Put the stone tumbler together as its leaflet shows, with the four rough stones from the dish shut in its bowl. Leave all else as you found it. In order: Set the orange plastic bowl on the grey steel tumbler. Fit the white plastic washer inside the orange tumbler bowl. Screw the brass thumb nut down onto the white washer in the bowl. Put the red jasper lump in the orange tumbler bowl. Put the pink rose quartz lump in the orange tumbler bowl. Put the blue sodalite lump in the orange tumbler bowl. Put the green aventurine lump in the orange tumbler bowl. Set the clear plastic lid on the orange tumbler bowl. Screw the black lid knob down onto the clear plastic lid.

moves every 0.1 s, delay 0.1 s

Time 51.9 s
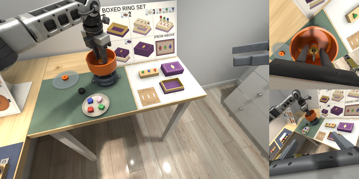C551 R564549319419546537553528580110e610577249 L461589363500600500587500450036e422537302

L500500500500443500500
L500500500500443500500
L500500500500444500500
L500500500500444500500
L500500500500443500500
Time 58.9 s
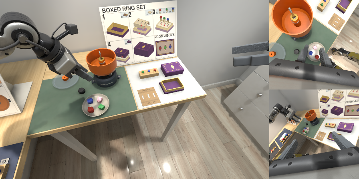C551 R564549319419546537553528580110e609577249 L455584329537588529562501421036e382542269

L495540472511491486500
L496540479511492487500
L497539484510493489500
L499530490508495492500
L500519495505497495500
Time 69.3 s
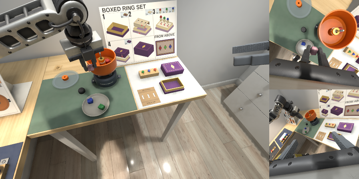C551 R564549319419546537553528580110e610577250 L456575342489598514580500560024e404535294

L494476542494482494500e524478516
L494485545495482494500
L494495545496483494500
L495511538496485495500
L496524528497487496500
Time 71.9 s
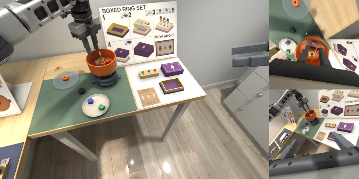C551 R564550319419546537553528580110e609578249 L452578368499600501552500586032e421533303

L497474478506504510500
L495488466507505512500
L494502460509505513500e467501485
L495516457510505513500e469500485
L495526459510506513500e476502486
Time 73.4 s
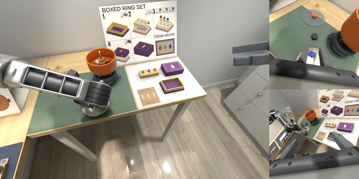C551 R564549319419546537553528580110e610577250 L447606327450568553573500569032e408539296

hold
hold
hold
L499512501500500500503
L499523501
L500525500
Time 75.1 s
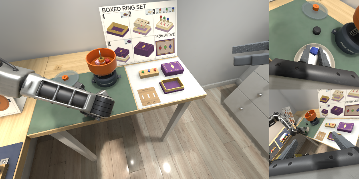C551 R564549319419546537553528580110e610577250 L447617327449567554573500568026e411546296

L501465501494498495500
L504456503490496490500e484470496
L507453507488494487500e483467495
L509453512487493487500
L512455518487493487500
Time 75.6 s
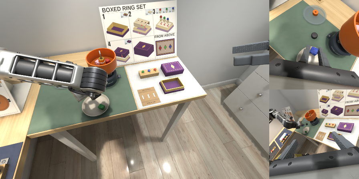C551 R564549319419546537553528580110e610577250 L449597329458582540568500573026e404531294

L515457523487494486500
L517461527488494485500
L519465531488494485500
L522471535489494485500
L524477539489494485500
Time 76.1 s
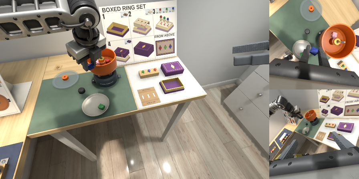C551 R564549319419546537553528580110e610577250 L458575343479597515559501580026e410524298

L522489538491494486500
L518506532492494487500
L511523522495496491500
L504533510498498496500
L500538502
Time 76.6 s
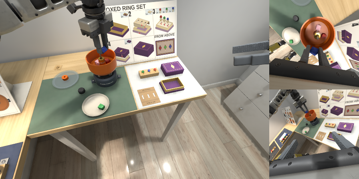C551 R564549319419546537553528580110e610577250 L467577359500600500552500585026e422528303

L499539500
L500535500
L500530500
L500520500
L500509500
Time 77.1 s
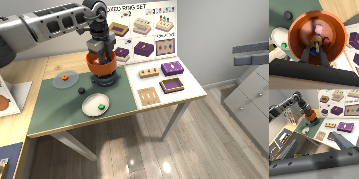C551 R564549319419546537553528580110e610577250 L467595359500600500552500585026e422536303

L500502500
hold
hold
L499501500500500500510
L499501500500500500508
hold
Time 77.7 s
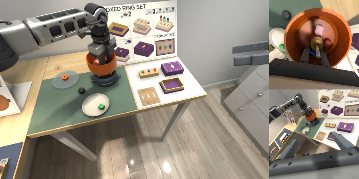C551 R564549319419546537553528580110e610577250 L467596359500600500552500585036e422537303

hold
L501492500
L501478500
L500465500
L500459500
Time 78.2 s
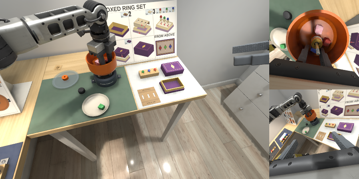C551 R564549319419546537553528580110e610577250 L467592359500600500552500585034e422535303

L499459497500500501500
L499460492502502503500
L497473480505504507500
L495494466507506511500
L494514457509507513500
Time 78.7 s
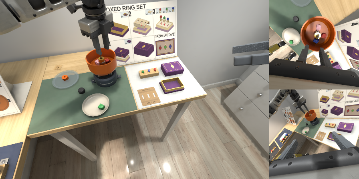C551 R564549319419546537553528580110e610577250 L466572355495600504554499584034e418525302

L494523457510507514500
L494529459510508513500e487505494
L495532462510508513500e493505497
L495535465510508513500e500510501
L496538469511507512500
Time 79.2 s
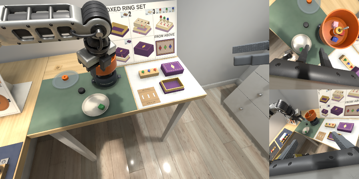C551 R564549319419546537553528580110e610577250 L463586332471592526567499575034e410528298

L497540474511507511500
L498540479511507511500
L498535485509506509500
L499525491506504506500
L499514496503503503500
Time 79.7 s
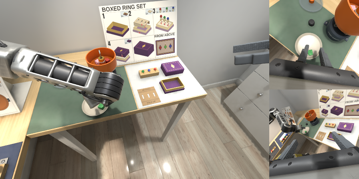C551 R564548319419546537553528580110e610577250 L462603321460579546575500567034e416537300

hold
hold
hold
L500511500
L500523500
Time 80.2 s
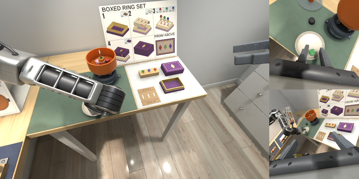C551 R564548319419546537553528580110e610577250 L462607320459577549576500565034e418540301

L500525500
L500519500
L501511500
L501504500
hold
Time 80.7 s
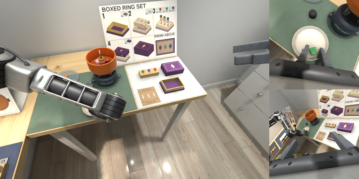C551 R564548319419546537553528580110e610577250 L462617320459577549576500565034e419545300

hold
hold
L499500500500500500466
hold
L500500500
hold
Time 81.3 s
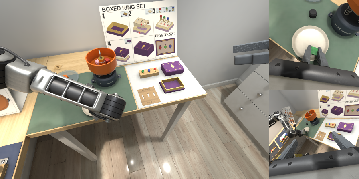C551 R564548319419546537553528580110e610577250 L462617319459577549576500565020e419545300

L501498500
L500488500500501500500e498490501
L501477500499504499500e493481501
L501471503496509497500
L502471505493514496500
L502471508492517495500
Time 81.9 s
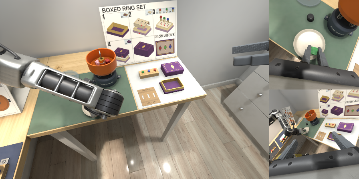C551 R564549319419546537553528580110e609577250 L462610320463579549580500559020e416539300

L501472510492517495500
L500473512491517496500
L500473514491517497500
L500474516491517497500
L499476517491517498500e485481488
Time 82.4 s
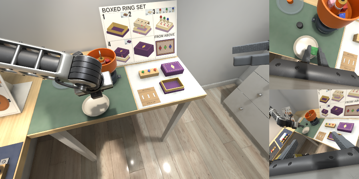C551 R564549319419546537553528580110e610577250 L463595325485589544595500532020e402526293

L498477518491517498500e490482490
L498478519491517499500e493487493
L497479520491517500500
L497480521491517500500
L497481521490518501500
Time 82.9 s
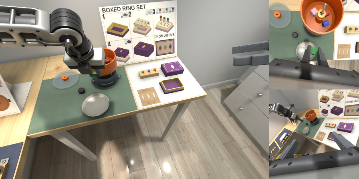C551 R564549319419546537553528580110e610577249 L461582336500596529600500498020e397518289

L496482522490518502500
L495483523491517502500
L495485524492517503500
L494488525492518504500
L494492526492517504500
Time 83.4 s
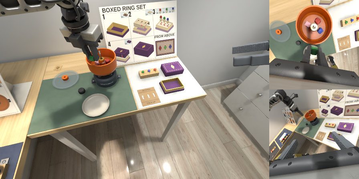C551 R564549319419546537553528580110e610577249 L459573348504599511594500467020e405516294

L495504521493515504500
L496517515495512503500
L497528507497507502500
L499534503
L500537500
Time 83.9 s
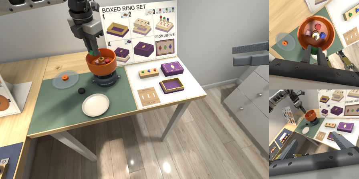C551 R564549319419546537553528580110e609577249 L457580356500600500586500448020e413521299

L500536500
L500531500
L500524500
L500514500
hold
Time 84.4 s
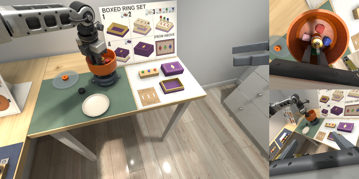C551 R564549319419546537553528580110e610577249 L457595356500600500586500448020e414527300

hold
hold
L500499500500500500512
hold
hold
hold
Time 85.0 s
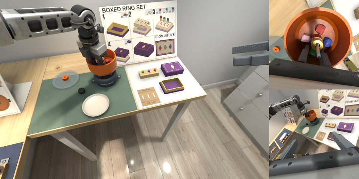C551 R564549319419546537553528580110e610577249 L457596356500600500586500448032e414528300

L499492500
L500477500
L500463500
L501457500
L496458501502499499500e494479495
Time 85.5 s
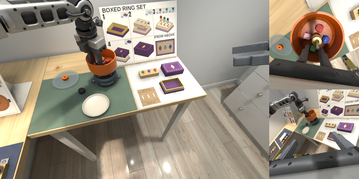C551 R564549319419546537553528580110e609577249 L457587356500600501586500448032e413524299

L489464502505498497500e485481490
L479479503509496494500
L469498504513495492500
L463511505516495491500
L462517505517494491500
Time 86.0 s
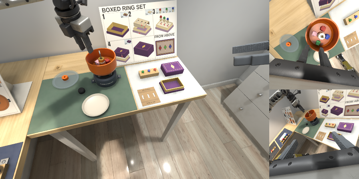C551 R564549319419546537553528580110e610577250 L446574358508598517589500454032e397519288

L463520505517494491500
L464522504517494492500
L465523504517494493500
L466523505517494493500
L466524505517495493500
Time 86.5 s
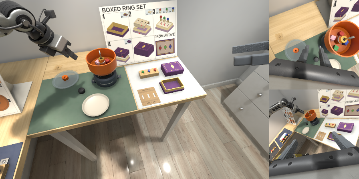C551 R564549319419546537553528580110e610577250 L429584360518588545593500463032e383527273

L467526505518495493500
L469527504518494494500
L472527504518494494500
L479524503515495495500
L487518502511497497500
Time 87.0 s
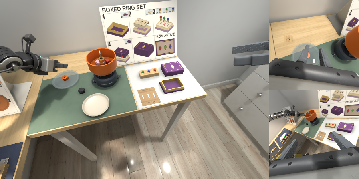C551 R564549319419546537553528580110e610577250 L411599362520564574596500474032e376537259

L493511501506498499500
hold
L499500501501500500500
hold
hold
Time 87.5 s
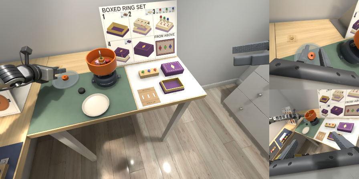C551 R564549319419546537553528580110e610577250 L408603362520557579597500476032e376540257

L500511500500500500516
L501521500
L501524500
L500520500
L500516500
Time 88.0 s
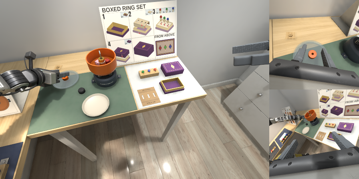C551 R564549319419546537553528580110e610577250 L408610362520557579597500475048e377544258

L500514500
L499508500
L500503500
hold
hold
